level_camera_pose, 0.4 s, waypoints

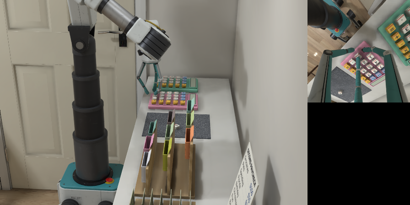R -8 809 1912, 3 100 -2, 98 -3 18, 31, tips 0 -23 200, 20 11 199, -19 8 198. Base. Camera 853, 0 41 91, 100 0 0
R498702728503600498598497518031t500500500i500500500m500500500 B500500500

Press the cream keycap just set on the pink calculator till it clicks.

R502695716500600500600500505038i501500500m497512506
